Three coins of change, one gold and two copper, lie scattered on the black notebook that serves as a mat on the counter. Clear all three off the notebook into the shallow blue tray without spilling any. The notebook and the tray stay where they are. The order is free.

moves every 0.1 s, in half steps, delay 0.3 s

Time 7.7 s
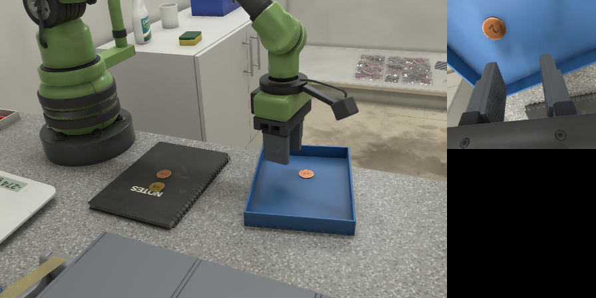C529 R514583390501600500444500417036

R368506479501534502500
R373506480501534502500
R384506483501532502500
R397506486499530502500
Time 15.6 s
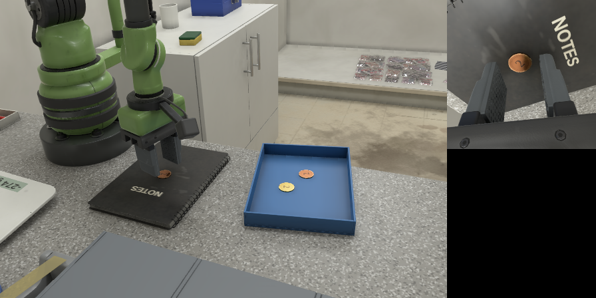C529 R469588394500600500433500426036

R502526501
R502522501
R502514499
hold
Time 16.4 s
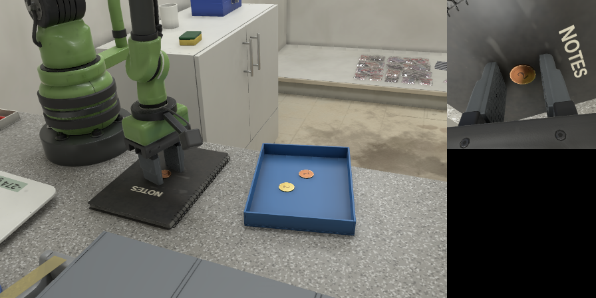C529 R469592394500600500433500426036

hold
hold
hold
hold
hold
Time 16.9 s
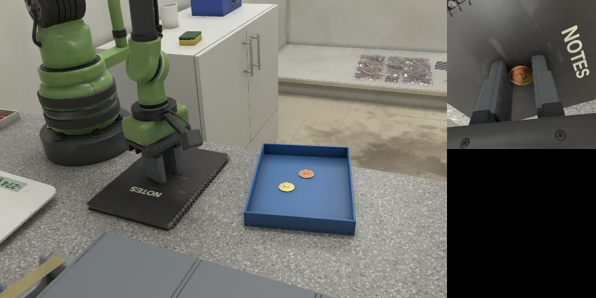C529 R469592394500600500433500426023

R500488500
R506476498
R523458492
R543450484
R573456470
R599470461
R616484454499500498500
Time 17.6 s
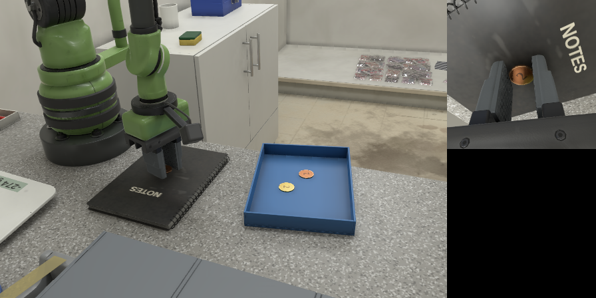C529 R471588394500600500433500426023

R622492453
R624496452499500496500
R624498452
R621500455
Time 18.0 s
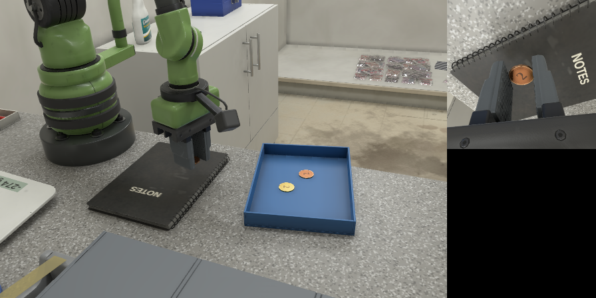C529 R485583388499600500433499426023

R613502457497500497500
R598516463
R582534468
R560548478
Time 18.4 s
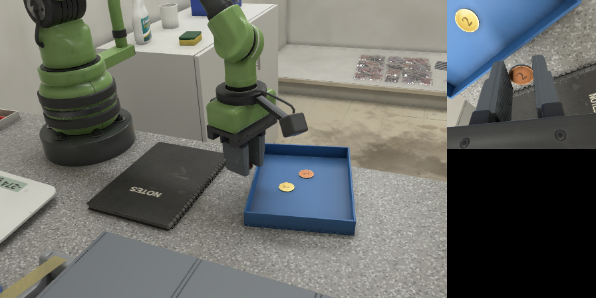C529 R505582380500600500433500426023

R536556486
R517550493
R507540496
R501526498
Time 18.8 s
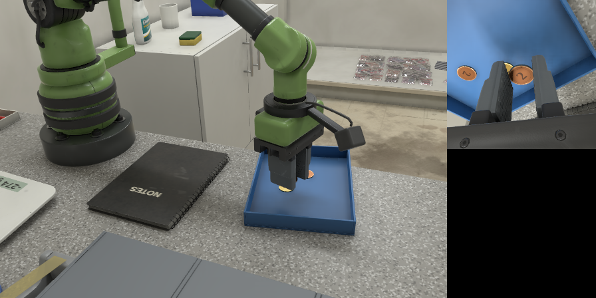C529 R521588375501600499433500426023

hold
hold
R500502500
hold
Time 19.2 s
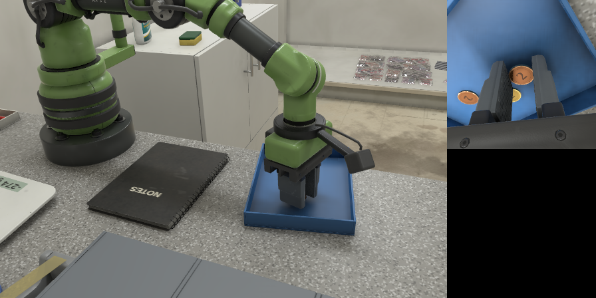C529 R522593374501600499433500426023

hold
R500500500500500500513
hold
hold
hold
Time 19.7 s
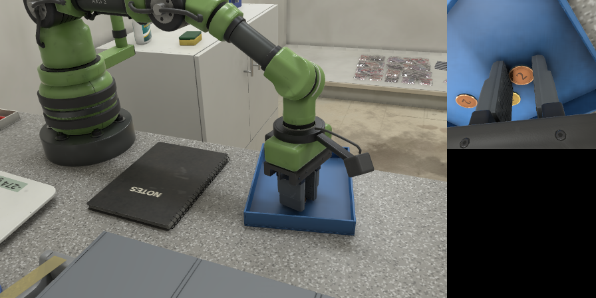C529 R522594374501600499433500426023

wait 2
R500486500
R500468500
R499438502
R493414506
R481400513
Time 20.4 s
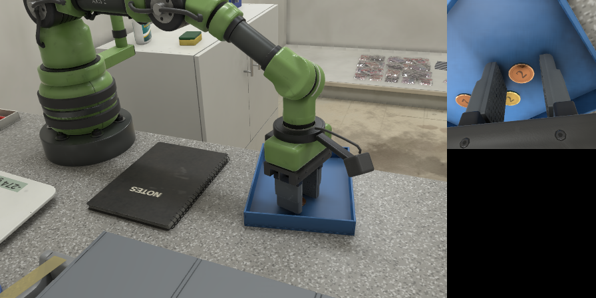C529 R522593374501600499433500426036

R466402521502500501500
R457418526
R455436526503500503500
R463456522
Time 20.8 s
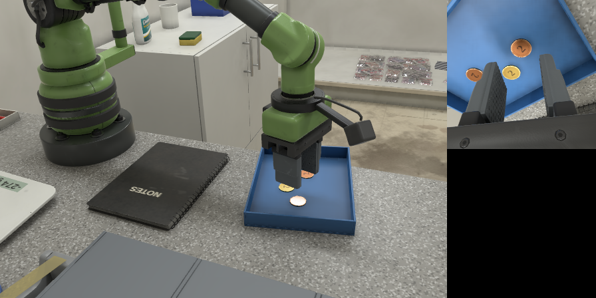C529 R520579375502600498433500426036

R473472515
R484486509
R493494504
hold
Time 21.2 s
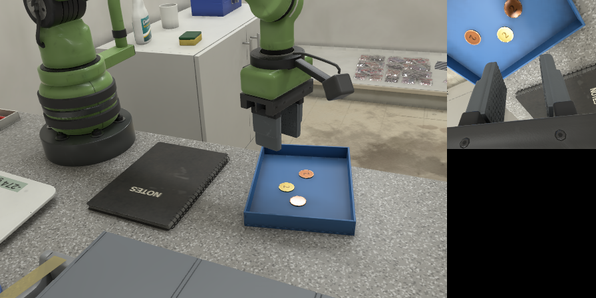C529 R514569379501600499433500426036

hold
hold
hold
hold
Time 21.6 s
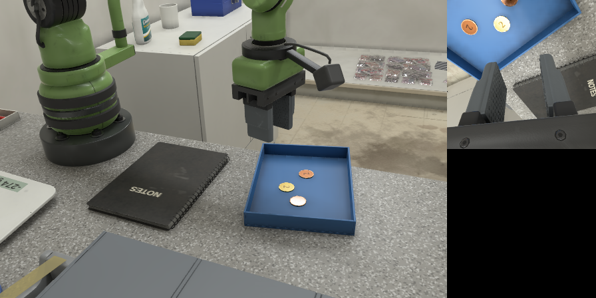C529 R512567380500600500433500426036

hold
hold
hold
hold
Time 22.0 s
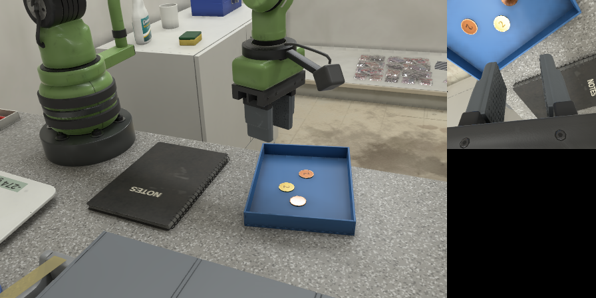C529 R512567380500600500433500426036

hold
hold
hold
hold
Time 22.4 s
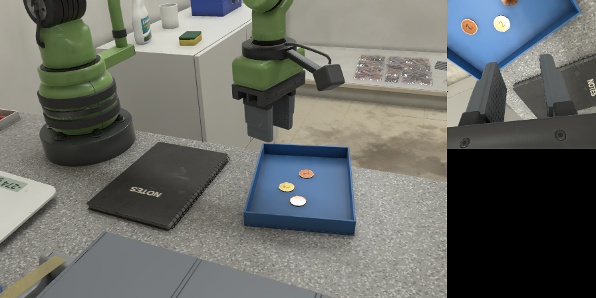C529 R512567380500600500433500426036

done
